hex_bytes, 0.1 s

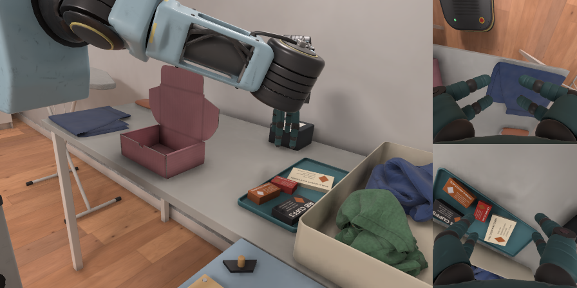R 193 276 768, 0 100 0, 10 0 100, 97, tips 19 -56 131, 19 56 131, -19 57 131, -19 -56 131. L -487 238 999, 0 100 2, -86 -1 52, 37, tips 19 26 111, 19 -27 111, -19 -26 111, -19 26 111. Base. Camera 404, 2 38 93, 100 -5 0

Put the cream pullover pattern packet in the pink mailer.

7367D57F78028008C7233800800800800800800800800800800800800800800800800800800AB0800800800800800800800800800800800800800800800
